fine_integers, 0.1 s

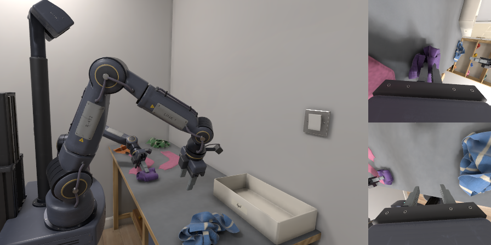R 437 -256 911, 0 42 -91, 0 -91 -42, 53. L 410 160 793, 17 -82 -55, 11 -54 84, 9. Base. Camera 94 -906 1231, 44 89 -14, 90 -44 4
43679,-25578,91087,-27129,-18,-42,5286,40968,15967,79299,21408,2189,1202,865,0,0,0

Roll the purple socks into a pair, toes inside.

43681,-25589,91085,-27117,-18,-39,5286,41149,15410,80129,21404,2195,1191,4865,4,-1,0
